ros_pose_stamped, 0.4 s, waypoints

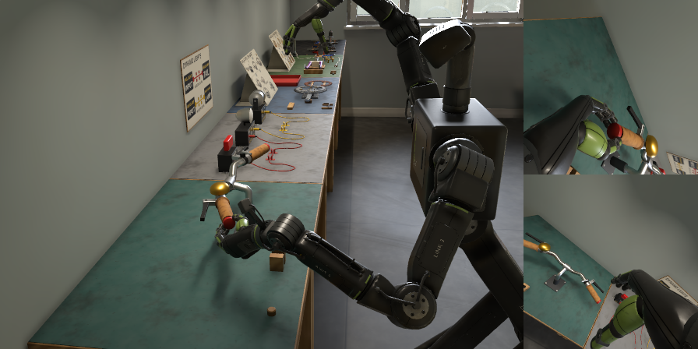R 404 -280 517, 0 0 -100, 100 0 0, 96, tips 15 -12 123, 21 106 124, 4 106 125, -13 107 122, -28 104 102. L 578 195 171, 36 -93 -3, -71 -29 65, 23, tips 16 -27 124, 24 -64 125, 6 -64 125, -11 -43 56, -22 -42 51. Base. Camera 340 1322 765, 12 -92 -37, -99 -12 -4
right_pose: {position: {x: 0.4043, y: -0.2804, z: 0.5173}, orientation: {x: -0.708, y: -0.706, z: 0.000, w: 0.001}}
right_gripper: {position: 0.0960}
right_thumb: {thumb_x: 0.0150, thumb_y: -0.0121, thumb_z: 0.1231}
right_index: {index_x: 0.0211, index_y: 0.1056, index_z: 0.1242}
right_middle: {middle_x: 0.0040, middle_y: 0.1063, middle_z: 0.1253}
right_ring: {ring_x: -0.0125, ring_y: 0.1067, ring_z: 0.1216}
right_little: {little_x: -0.0281, little_y: 0.1044, little_z: 0.1022}
left_pose: {position: {x: 0.5780, y: 0.1950, z: 0.1707}, orientation: {x: 0.694, y: -0.178, z: 0.402, w: 0.570}}
left_gripper: {position: 0.0227}
left_thumb: {thumb_x: 0.0160, thumb_y: -0.0267, thumb_z: 0.1240}
left_index: {index_x: 0.0238, index_y: -0.0645, index_z: 0.1253}
left_middle: {middle_x: 0.0062, middle_y: -0.0643, middle_z: 0.1247}
left_ring: {ring_x: -0.0106, ring_y: -0.0432, ring_z: 0.0561}
left_little: {little_x: -0.0224, little_y: -0.0417, little_z: 0.0507}
base: {forward: 0.0000, left: 0.0000, turn_left: 0.000}

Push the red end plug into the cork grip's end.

right_pose: {position: {x: 0.4043, y: -0.2803, z: 0.5171}, orientation: {x: -0.708, y: -0.706, z: -0.001, w: 0.001}}
left_pose: {position: {x: 0.5785, y: 0.1925, z: 0.1707}, orientation: {x: 0.694, y: -0.178, z: 0.403, w: 0.570}}
left_gripper: {position: 0.0085}
left_thumb: {thumb_x: 0.0178, thumb_y: -0.0532, thumb_z: 0.1145}
left_index: {index_x: 0.0219, index_y: -0.0510, index_z: 0.1210}
left_middle: {middle_x: 0.0059, middle_y: -0.0524, middle_z: 0.1197}
left_ring: {ring_x: -0.0102, ring_y: -0.0429, ring_z: 0.0568}
left_little: {little_x: -0.0221, little_y: -0.0417, little_z: 0.0505}
base: {forward: 0.0000, left: -0.0001, turn_left: 0.000}
